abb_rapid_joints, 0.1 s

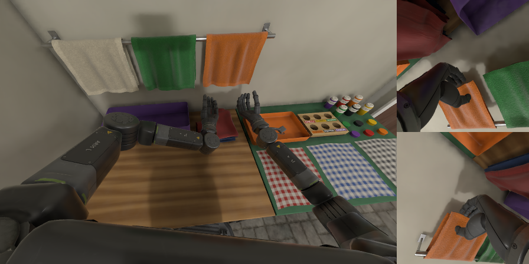R joints 25 32 -38 91 -63 -14 -70, 623 -193 1009, 73 14 66, 60 32 -73, 35, tips 15 22 124, 21 72 125, 4 71 125, -13 72 122, -28 75 110. L joints 68 11 -107 87 -28 -86 -60, 579 17 1008, 76 11 64, -65 10 75, 35, tips 15 -22 124, 21 -71 125, 4 -72 125, -12 -73 121, -27 -75 109. Torso joints 335. Base. Head 5 52. Camera 74 5 1419, 60 5 -80, 9 -100 0
T_ROB_R: MoveAbsJ [25.3,32.0,-37.8,90.6,-63.2,-14.1,-69.5], vmax, fine, tool0;
T_ROB_R: g_MoveTo 34.7;
T_ROB_R: Set_thumb [14.6,22.1,124.2];
T_ROB_R: Set_index [21.2,72.1,125.5];
T_ROB_R: Set_middle [3.9,71.5,124.9];
T_ROB_R: Set_ring [-12.7,72.3,121.6];
T_ROB_R: Set_little [-27.6,74.8,109.5];
T_ROB_L: MoveAbsJ [67.6,11.1,-106.9,86.5,-28.3,-86.5,-60.1], vmax, fine, tool0;
T_ROB_L: g_MoveTo 34.9;
T_ROB_L: Set_thumb [15.0,-21.6,124.5];
T_ROB_L: Set_index [20.8,-71.4,125.2];
T_ROB_L: Set_middle [4.1,-71.5,125.2];
T_ROB_L: Set_ring [-12.3,-72.7,121.5];
T_ROB_L: Set_little [-27.4,-74.7,109.1];
Set_torso [335.0];
Set_base [0.0,0.0,0.0];
Set_head [5.0,51.9];

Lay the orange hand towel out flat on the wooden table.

T_ROB_R: MoveAbsJ [23.9,26.6,-32.3,86.2,-83.3,-9.8,-58.5], vmax, fine, tool0;
T_ROB_R: g_MoveTo 34.8;
T_ROB_R: Set_thumb [14.8,21.7,124.2];
T_ROB_R: Set_index [21.2,71.6,124.7];
T_ROB_R: Set_ring [-12.7,72.5,121.6];
T_ROB_R: Set_little [-27.5,75.0,109.5];
T_ROB_L: MoveAbsJ [67.7,9.2,-108.7,81.4,-30.8,-85.6,-59.9], vmax, fine, tool0;
T_ROB_L: g_MoveTo 35.0;
T_ROB_L: Set_thumb [15.1,-21.5,124.5];
T_ROB_L: Set_index [20.9,-71.8,125.7];
T_ROB_L: Set_middle [4.0,-72.0,125.2];
T_ROB_L: Set_ring [-12.3,-72.8,121.4];
T_ROB_L: Set_little [-27.3,-75.0,108.8];
Set_base [0.2,0.1,0.0];
